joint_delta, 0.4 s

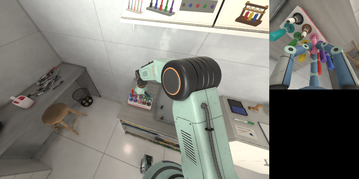R joints -34 42 90 -5 45 -74, 449 312 146, -1 -1 -100, -37 93 0, 12, tips 0 -13 146, 12 6 146, -13 8 146. Torso joints 302. Base. Camera 41 233 787, 58 19 -79, 31 -95 0

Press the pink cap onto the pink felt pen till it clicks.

R500505499499496500488t500503498i495498498m505498498 B500500500
